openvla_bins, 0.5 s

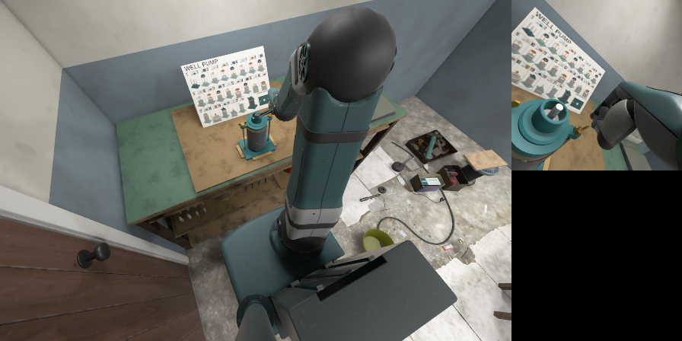R 66 -260 798, -2 18 98, -5 -98 18, 0, tips 21 44 80, 16 58 127, 6 44 74. Base. Head -24 60. Camera 798, 0 -50 -86

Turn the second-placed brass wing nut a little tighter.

59 140 102 128 111 95 0 128 128 128 130 117 127 128 128 128 128 128 128 128 128
